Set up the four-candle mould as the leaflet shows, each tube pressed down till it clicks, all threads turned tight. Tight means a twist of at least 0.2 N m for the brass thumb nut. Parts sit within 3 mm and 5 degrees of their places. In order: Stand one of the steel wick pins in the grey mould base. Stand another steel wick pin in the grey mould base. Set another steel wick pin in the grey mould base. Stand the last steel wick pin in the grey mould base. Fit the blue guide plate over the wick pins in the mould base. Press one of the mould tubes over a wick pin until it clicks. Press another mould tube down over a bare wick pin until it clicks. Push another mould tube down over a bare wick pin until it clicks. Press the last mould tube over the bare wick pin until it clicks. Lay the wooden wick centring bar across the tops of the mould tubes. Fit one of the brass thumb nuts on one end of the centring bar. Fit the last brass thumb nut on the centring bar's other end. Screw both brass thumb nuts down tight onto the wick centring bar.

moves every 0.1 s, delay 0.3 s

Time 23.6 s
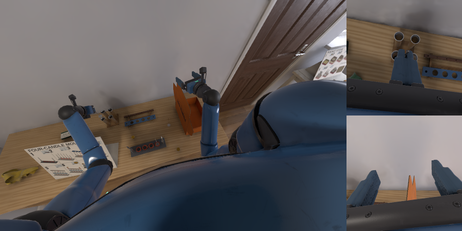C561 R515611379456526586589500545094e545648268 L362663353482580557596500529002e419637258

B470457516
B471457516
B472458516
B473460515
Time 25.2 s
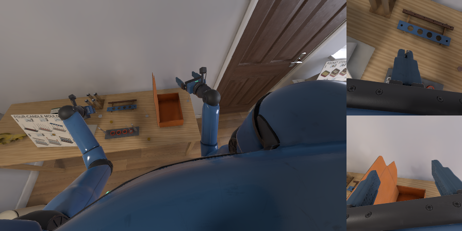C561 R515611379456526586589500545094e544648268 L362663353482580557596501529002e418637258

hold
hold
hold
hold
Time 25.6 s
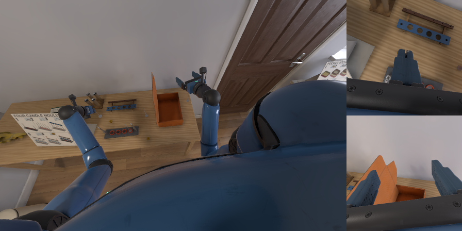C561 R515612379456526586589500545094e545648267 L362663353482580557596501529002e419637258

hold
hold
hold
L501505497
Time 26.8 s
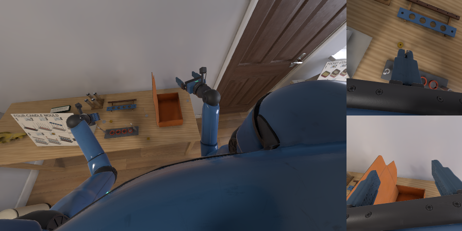C561 R515612379456526586589500545094e544648267 L366677346482580557596501530002e425642250

L504515492
L502507496
hold
hold
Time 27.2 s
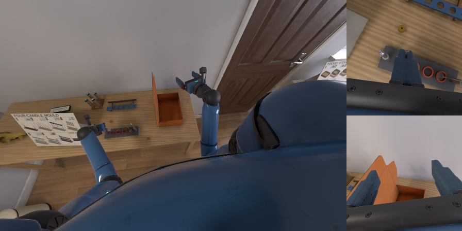C561 R515612379456526586589500545094e545648268 L370692337481580557595500530002e431645241

hold
hold
L500499499
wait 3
L500502500
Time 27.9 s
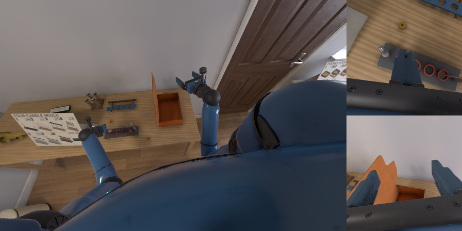C561 R515612379456526586589500545094e545648267 L370693336481580557595501530002e432646240

L500506500
L500511500
L500514500
L500514500
L500513499
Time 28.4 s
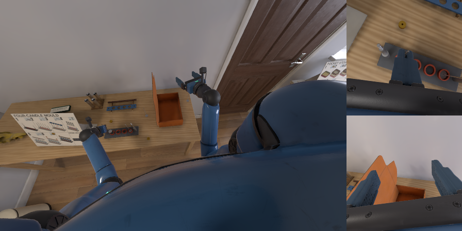C561 R515612379456526586589500545094e545648267 L370695336481580557595500530002e432646240

L500512499
L500509500
L500506500
L500504500
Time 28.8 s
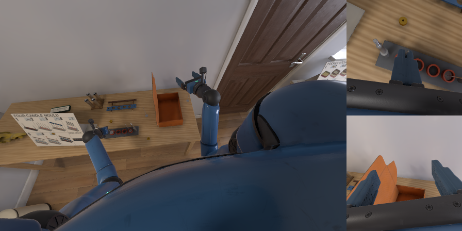C561 R515612379456526586589500545094e545648267 L370702336481580557595500530002e431646240

hold
hold
L500500500500500500514
hold
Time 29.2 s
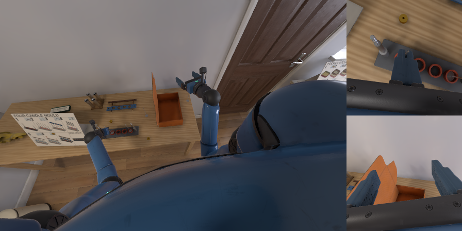C561 R515612379456526586589500545094e545648267 L370704336481580557595500530002e431645241

hold
hold
hold
hold
L500497498
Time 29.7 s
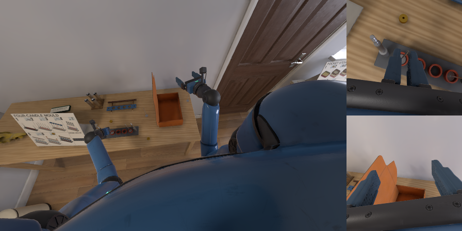C561 R515612379456526586589500545094e545648267 L370705336482580557595500530016e431645241

L501493495
L503489492
L504486490
L507482490500501500500
L512479493501502500534
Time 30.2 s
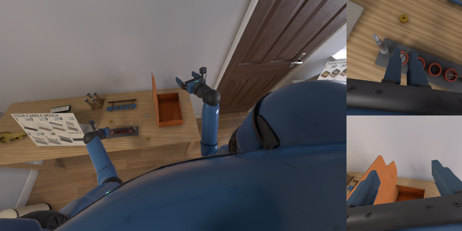C561 R515612379456526586589500545094e545648267 L371702334481580557595500530016e432646240

L519481501501504500500
L526482511502506500500
L533484520502508500500
L537485526502510501500
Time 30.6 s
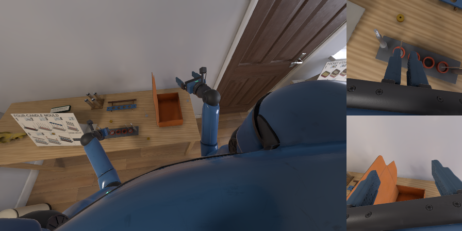C561 R515612379456526586589500545094e545648268 L375694331483580558596500528016e435647235

L540486529503511501500
L541488529503511500500
L541491529503511499500
L541496528503511499500
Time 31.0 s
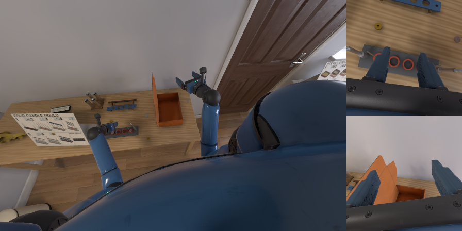C561 R515612379456526586589500545094e545648267 L390687340489578562599501516050e437647235

L541501529503510500500
L541505529503510500500
L541507529503510499500
L540508528503509499500
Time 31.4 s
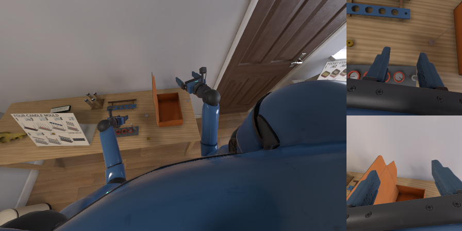C561 R515612379456526586589500545094e545648268 L408685354500575566600500499050e438646240

L535508524503508500500
L529507520502507499500
L521504514501505499500
L513502508501503500500
